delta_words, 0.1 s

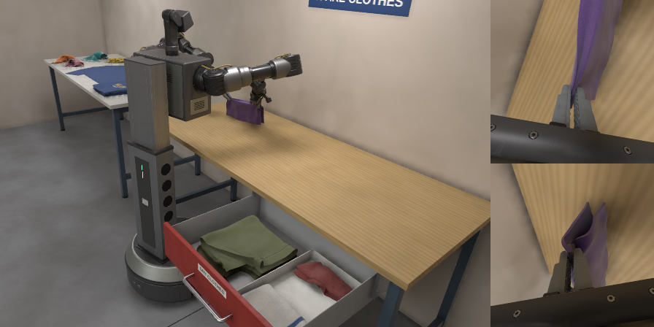R 108 659 2140, 10 78 62, -49 58 -65, 6. L -78 658 2275, 57 78 26, -49 58 -64, 7. Base. Camera 968, 2 44 90, 100 -4 0

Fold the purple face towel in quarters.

R up 1 tipaway 0 close 1 L right 0 tipaway 0 close 1
